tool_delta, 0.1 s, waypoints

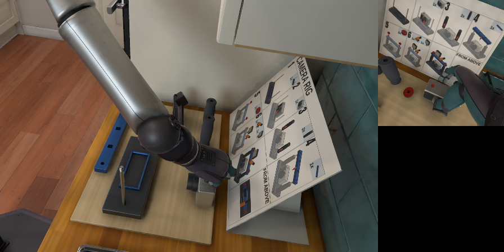R 106 573 468, 3 94 34, 100 0 -9, 50, tips 15 17 124, 23 81 125, 6 82 125, -10 40 65, -21 39 59. Camera 643, 7 68 73, 99 -10 0

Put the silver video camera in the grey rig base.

R500500501500500500509t500493500i500504500m500501500r500500500l500500501
